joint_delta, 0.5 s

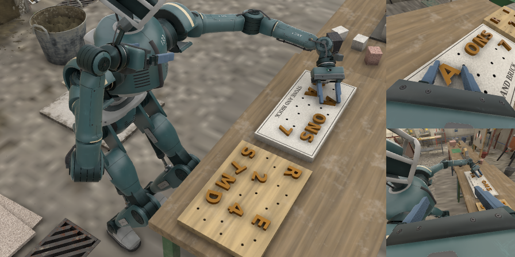R joints 78 44 -4 114 -50 93 -5, 279 -164 375, 2 93 -38, 99 3 13, 110. L joints 75 59 -74 57 -47 59 -71, 629 385 19, 52 -64 -56, -78 -62 -2, 52. Torso joints 299. Base. Camera 947 -882 1020, -43 58 -69, 80 60 1

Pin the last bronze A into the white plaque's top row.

L505501500502497503506515 B500500500
